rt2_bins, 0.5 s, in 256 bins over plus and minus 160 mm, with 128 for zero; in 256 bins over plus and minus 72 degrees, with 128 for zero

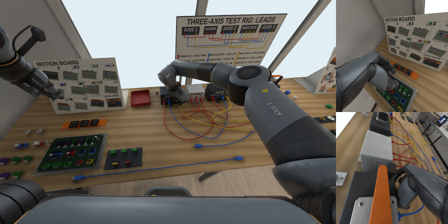R 628 -66 35, 22 14 -97, -35 -91 -21, 0, tips 10 37 106, 25 56 110, 6 45 63, -14 43 56. L 421 402 284, -1 -25 -97, -41 -88 23, 20, tips 16 -28 124, 25 -65 124, 6 -65 124, -13 -41 66. Base. Camera 126 1 558, 62 0 -78, 1 -100 0

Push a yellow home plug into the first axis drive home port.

0 125 126 131 128 128 128 220 136 117 129 128 134 128 128 127 136 128 127 135 129 128 128 128 128 128 203 128 128 128 128 128 128 128 128 128 128 128 128 128 128 128
